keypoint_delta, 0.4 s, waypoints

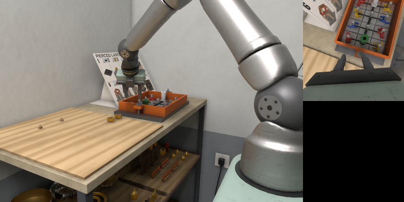R -76 223 1019, 4 87 48, 100 -1 -7, 48. Base. Camera 328, 0 24 97, 100 -1 0

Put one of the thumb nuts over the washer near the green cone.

R436535434511447566511448560 B500500500
